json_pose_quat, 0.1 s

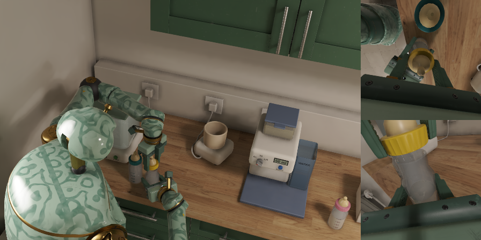R 377 244 964, -2 97 -24, 100 2 0, 54. L 378 237 1052, -1 1 -100, 91 41 -1, 51. Camera -145 -893 2249, 38 68 -62, 89 -46 4
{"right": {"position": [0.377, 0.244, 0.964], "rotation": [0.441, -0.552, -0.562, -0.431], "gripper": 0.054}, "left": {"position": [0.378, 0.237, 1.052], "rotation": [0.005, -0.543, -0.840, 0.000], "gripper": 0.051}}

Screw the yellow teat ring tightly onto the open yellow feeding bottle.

{"right": {"position": [0.377, 0.244, 0.965], "gripper": 0.043}, "left": {"position": [0.378, 0.234, 1.050], "gripper": 0.041}}
